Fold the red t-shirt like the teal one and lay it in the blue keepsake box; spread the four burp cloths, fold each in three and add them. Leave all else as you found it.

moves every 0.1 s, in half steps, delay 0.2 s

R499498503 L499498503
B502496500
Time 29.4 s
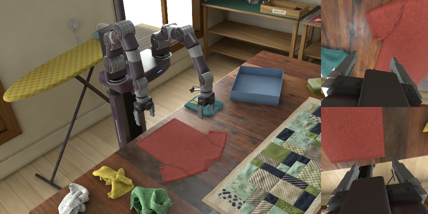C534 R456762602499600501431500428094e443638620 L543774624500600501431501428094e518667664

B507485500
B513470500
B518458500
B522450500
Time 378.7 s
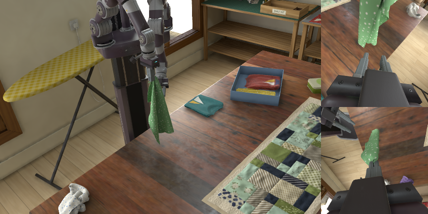C534 R471703606499600500567501426002e439594641 L476759644490564424401500514034e479655670

hold
hold
hold
hold
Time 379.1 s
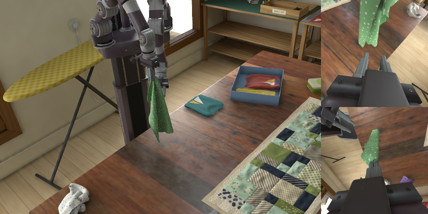C534 R471703606499600500567501426002e439594641 L476759644490564424401500514034e479655670

hold
hold
hold
hold
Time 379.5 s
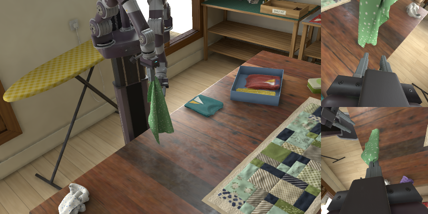C534 R471703606499600500567501426002e439594641 L476759644490564424401500514034e479655670

hold
hold
hold
hold
hold
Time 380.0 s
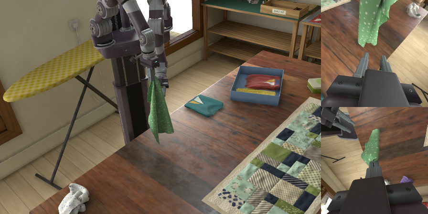C534 R471703606499600500567501426002e439594641 L476759644490564424401500514034e479655670

hold
hold
hold
hold
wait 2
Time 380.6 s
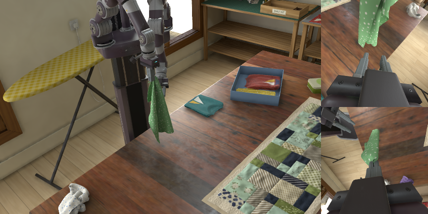C534 R471703606499600500567501426002e439594641 L476759644490564424401500514034e479655670

hold
hold
hold
hold
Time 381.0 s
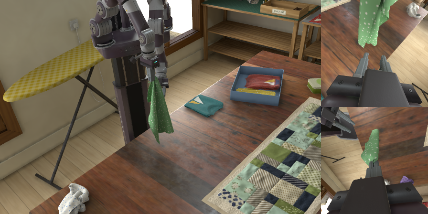C534 R471703606499600500567501426002e439594641 L476759644490564424401500514034e479655670

hold
hold
hold
hold
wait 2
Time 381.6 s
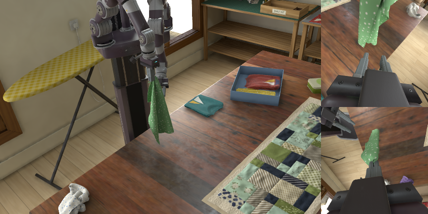C534 R471703606499600500567501426002e439594641 L476759644490564424401500514034e479655670

hold
hold
hold
hold
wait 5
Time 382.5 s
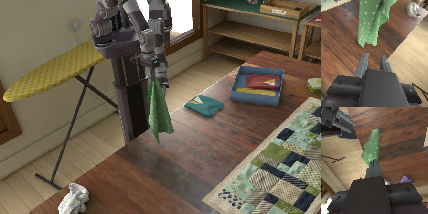C534 R471703606499600500567501426002e439594641 L476759644490564424401500514034e479655670

hold
hold
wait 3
R500498500500514500500 L504484494494508492500
R503498497500526500500 L511472486489516481500
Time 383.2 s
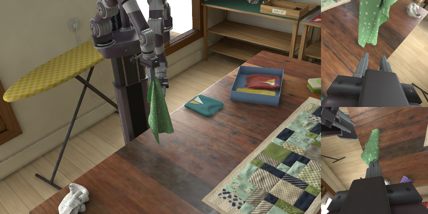C534 R471703606499600500567501426002e439594641 L476759644490564424401500514034e479655670

R505500496500532500500 L513466481488520477500
R505500496500532500500 L513466481488520477500
R505500496500532500500 L513466481486520478500
R503498497499532498500 L514466483486520478500
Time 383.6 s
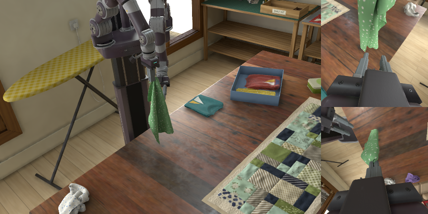C534 R472704605499600500553501415002e440594640 L478753640489561421404513524034e484652670

R503498497499532498500 L512466482486520478500
R503498497500532500500 L512466482486518478500
R503500497500532500500 L512468482488518477500
R505500496500532500500 L513466481487520475503
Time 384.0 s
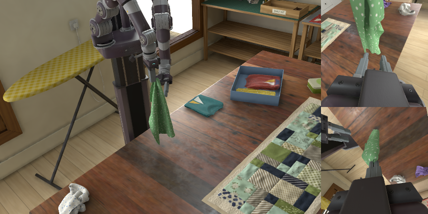C534 R473704604500600500532500405002e440595639 L481747636486555417412532536034e490648670

R503500497500532500500 L512466482486520478500
R503498497500532500500 L512466482486520478500
R502498495500532500500 L512466484488520477500
R502498495499532498500 L512466484488520477500
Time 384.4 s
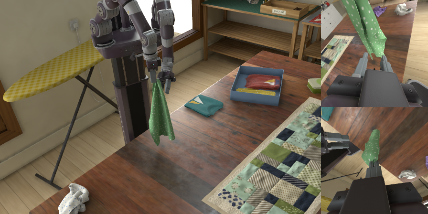C534 R474704603500600500509501400002e441596639 L484740632483549415425549543037e496643671

R503500497499532498500 L512466482486520478500
R503500497500532500500 L510468483486518478500
R505500496500532500500 L510466483486520478500
R505498496500532500500 L512466482486520478500
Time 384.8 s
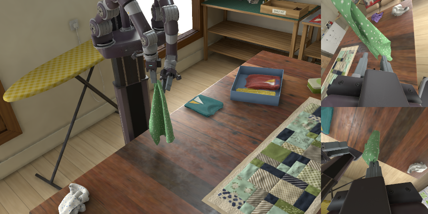C534 R474704601500600500486500401002e441597638 L486733628478544413441565548037e501639673

R503498497500532500500 L512466482488520477500
R503500497500532500500 L512466482488520477500
R502500495499532498500 L511468484486520478500
R502498495499532498500 L511468484486520478500
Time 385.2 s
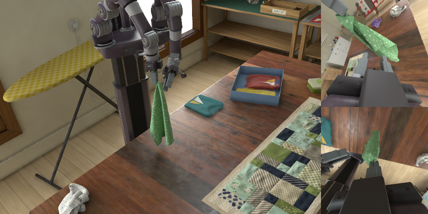C534 R476704600500600500463500407002e442598637 L489726624472540413460578548037e506634675

R502498495500532500500 L510466483488520477500
R503500497500532500500 L510466483488520477500
R503500497500532500500 L511468484487518480500
R503498497500532500500 L511466484486518478503
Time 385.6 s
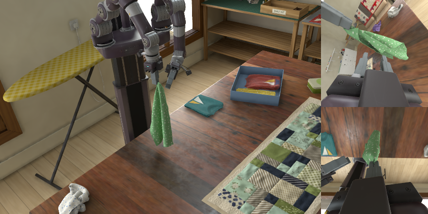C534 R476704598500600500442500418002e442599636 L491720620466537414481587545037e509630677

R503498497500532500500 L511466484486520478500
R502500495499532498500 L511468484488520477500
R502500495499532498500 L511468484488520477500
R502498495500530500500 L509470485488518479500
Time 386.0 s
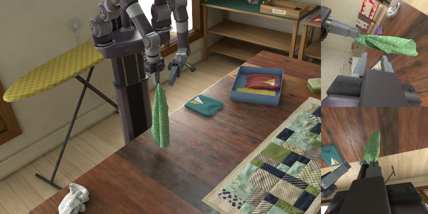C534 R477705597500600500425500434002e443600636 L494713617460535415502593537040e511626679

R502498499500520500500 L505480491492512488500
hold
hold
hold
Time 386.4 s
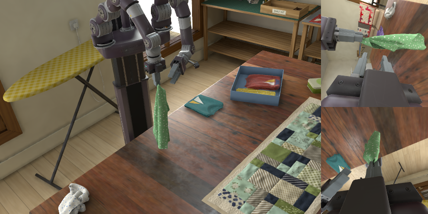C534 R478705596500600500414500448002e443600635 L496709614455534418517594530040e512623680

hold
L496498502
L496498500
hold
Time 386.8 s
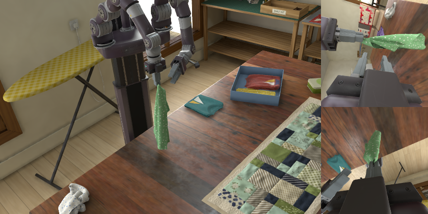C534 R478705596500600500414500448002e443600635 L496709614455534418516594530040e512623680

L496498502
hold
hold
hold
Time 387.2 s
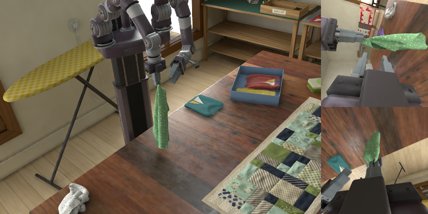C534 R478705596500600500414500448002e443600635 L496709614455534418516594530040e512623679

hold
hold
hold
hold
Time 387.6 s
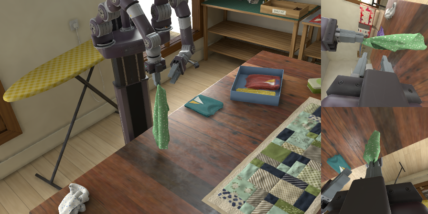C534 R478705596500600500414500448002e443600635 L496709614455534418516594530040e512623679

hold
hold
hold
hold
hold
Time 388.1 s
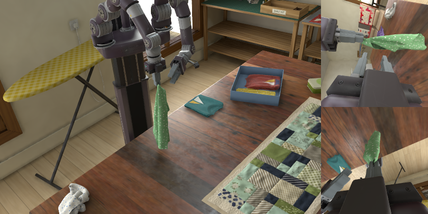C534 R478705596500600500414500448002e443600635 L496709614455534418516594530040e512623679

hold
hold
R498498501500504500500 L496504502500494511500
R498498501500508500500 L493510503504486523500
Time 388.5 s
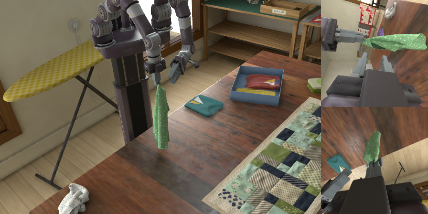C534 R478705596500600500414500448002e443600635 L496709614455534418516594530040e512623679

R498498501500508500500 L492514501505482526500
R497498503500508500500 L492514501506482528500
R497498503500510500500 L492514501504484529500
R499498503500510500500 L493514503503484527500
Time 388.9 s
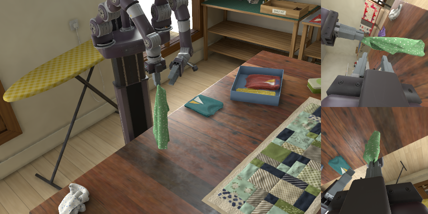C534 R478705596500600500412500453002e443601635 L494711614458529414496594534040e511628677

R498498501500508500500 L493514503503482527500
R498498501500508500500 L492514501505482526500
R498498501500510500500 L492514501505482526500
R499498503499510498500 L490514502504484529500
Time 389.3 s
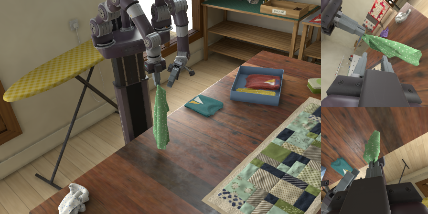C534 R478705596500600500409500459002e443601635 L493715614464524410473590535040e510633675

R499498503499508498500 L493514503504484529500
R499498503500508500500 L493514503503482527500
R496498502500510500500 L493514503505482526500
R496498502500510500500 L493514503505484526497
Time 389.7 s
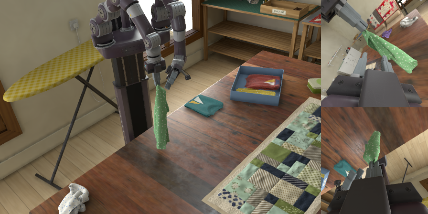C534 R478705596500600500406500465002e443600635 L492718614471520406451581533040e507638673

R499498503500508500500 L493514503504484529500
R499498503500508500500 L493514503504482529500
R499498503500510500500 L493514503505482526500
R498498501500510500500 L493514503505484526500
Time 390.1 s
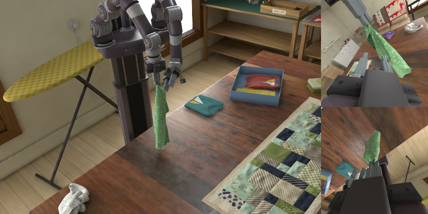C534 R478705596500600500404500471002e443600635 L490721614479518404431567528037e502642670

R499498503500508500500 L493514503503484527500
R499498503500508500500 L495516502503482527500
R499498503499510498500 L493516503506482528500
R498498501499510498500 L493514503506484528500
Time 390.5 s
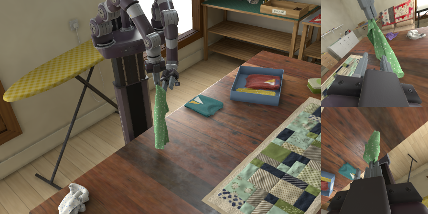C534 R478705596500600500403500477002e443601635 L489725614487518402417551520037e497646669

R498498501500508500500 L493514503503484527500
R499498503500508500500 L493516503503482527500
R499498503500510500500 L493518503506482528500
R499498503500510500500 L493516503505484526500
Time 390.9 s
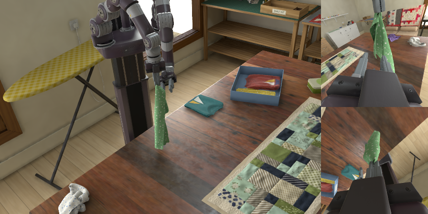C534 R478705596500600500401500484002e443601635 L488728614496520402406532511037e490649667

R499498503500508500500 L493516503505484526500
R499498503500508500500 L494516505503482527500
R499498503500510500500 L494516505504482529500
R499498503500508500500 L494516505505484526500
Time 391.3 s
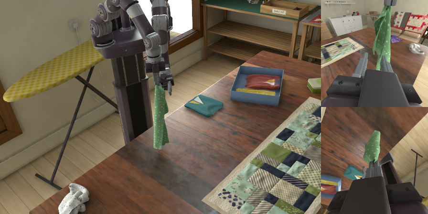C534 R478705596500600500400500490002e443601635 L487732614503523403401512499037e484651667

L495510502503490516500
R501498502500502500500
hold
hold
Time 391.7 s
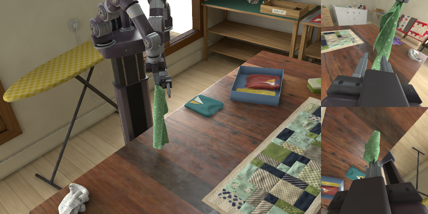C534 R478705596500600500400500494002e443601635 L486735615508525404400500492037e480652667

hold
hold
R497498503
L502496504
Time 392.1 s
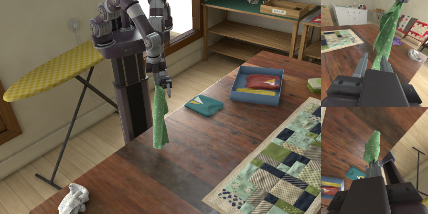C534 R478705596500600500400500494002e443601635 L486734615508526404400500492037e480652667

hold
L501498502
hold
hold
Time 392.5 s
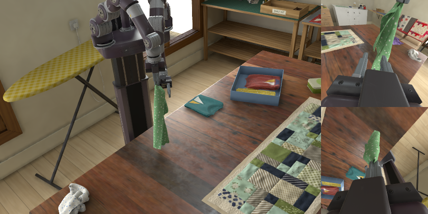C534 R478705596500600500400500494002e443601635 L486734615508526404400500492037e481651667

hold
hold
hold
hold
hold
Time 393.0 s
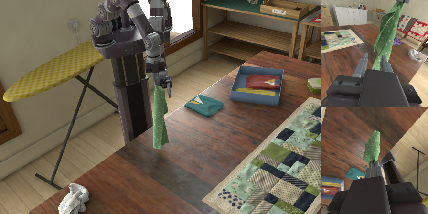C534 R478705596500600500400500494002e443601635 L486734615508526404400500492037e481652667

hold
hold
hold
hold
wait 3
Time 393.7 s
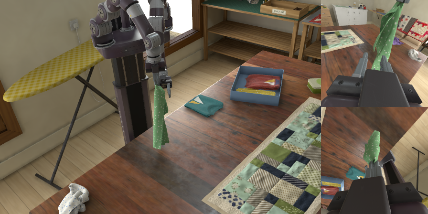C534 R478705596500600500400500494002e443601635 L486734615508526404400500492037e481652667

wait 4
L501500478500500500495
L503502453500500500491
L504502446
L504504455
L503504462
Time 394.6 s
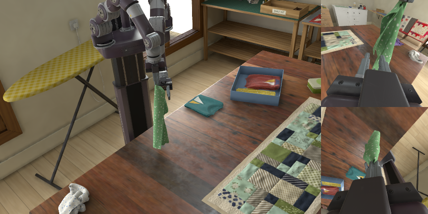C534 R478705596500600500400500494002e443601635 L487735607508525404400500492028e482652665

L501506469
L501506473
L501506478500500500497
L500504480501500502497
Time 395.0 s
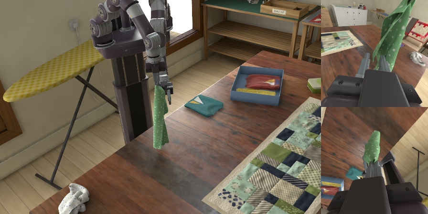C534 R478705596500600500400500494002e443601635 L487736599508525404400500492028e483654663

L499504487
hold
L498500501
L499498503
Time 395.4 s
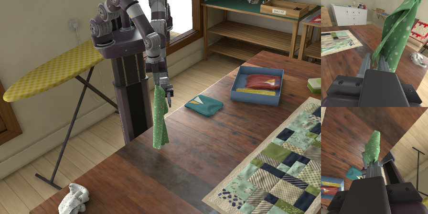C534 R478705596500600500400500494002e443601635 L487738596508526404400499492025e483655662

L499498503499500498488
hold
L498498501
hold
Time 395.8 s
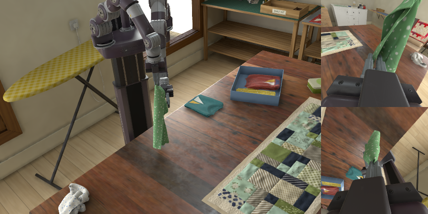C534 R478705596500600500400500494002e443601635 L487738596508525404400500492013e483655662

L499498503500500500487
L499498503
hold
hold
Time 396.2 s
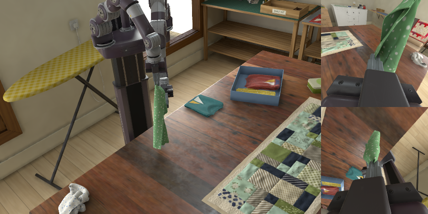C534 R478705596500600500400500494002e443601635 L487738595508526404400500492002e483655662

hold
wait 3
R500500500499486498500 L502486523515502500500
R499504498500472500500 L506476543528504498500
R499504498500466500500 L507470554534506498500
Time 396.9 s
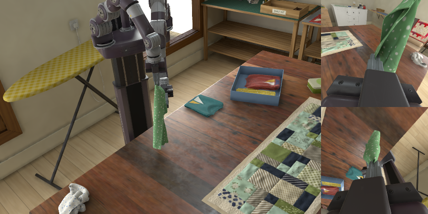C534 R478705596500600500400500491002e443601635 L487737597508529405400501492002e483652662

R502504499498466501500 L508472553535506495500
R502506499498466501500 L509472549534508493500
R501506497500468500500 L507472545532508492500
R500504496500468500500 L509472540533510490500
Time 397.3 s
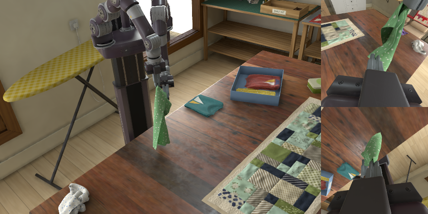C534 R478706595500600500406500466002e444602634 L489731608504551414400505498002e486633666

R501504497499470498500 L509474535533512490500
R500504500497472499500 L509474529531510491500
R501504502498474501500 L511474526530510489500
R499504503500474500500 L511472519529512487500
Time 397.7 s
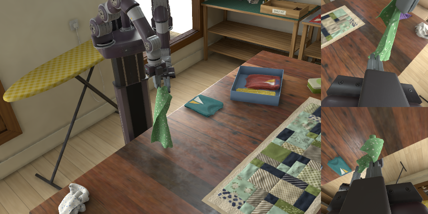C534 R478708594500600500415500447002e444603634 L491726615503569427401511507002e488619670

R501504502500474500500 L511472515529512487500
R500504500500476500500 L512472512529514487500
R501506502500476500500 L514470511531518486500
R501506502500476500500 L514470511531522486500
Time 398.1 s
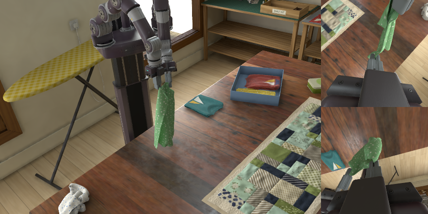C534 R479709594500600500427500432002e444604633 L493721618504582443403517518002e489608674

R502504504500478500500 L511470510529524487500
R501504502500480500500 L510472507527526488500
R501504502498480501500e499504498 L510472507526528489500e506476493
R501502502498482501500 L510476507524528489500
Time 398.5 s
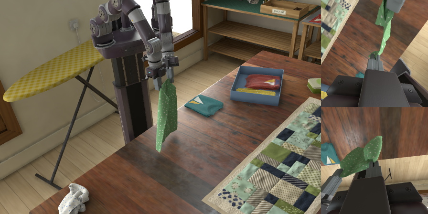C534 R479710594500600500439500421002e445605633 L496715620503592460410520538002e491601677

R501502502500482500500 L509478505523530492500
R499502503500484500500 L509480505519528494500
R499500503500486500515 L507482506517526494500
R499496503500490500500 L507486506515524495500
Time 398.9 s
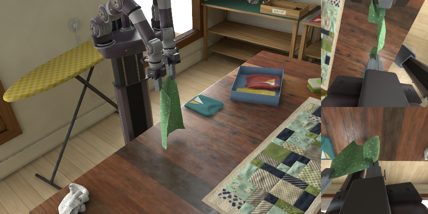C534 R479711594500600500448500414002e445606633 L498710621503596474420518557002e491598676

R496496502500490500527 L505488502512524497500
R494496501500492500500 L505490502509524496500
R492498501 L506492499509524496500
R490498502499498498500 L507492501509526496500
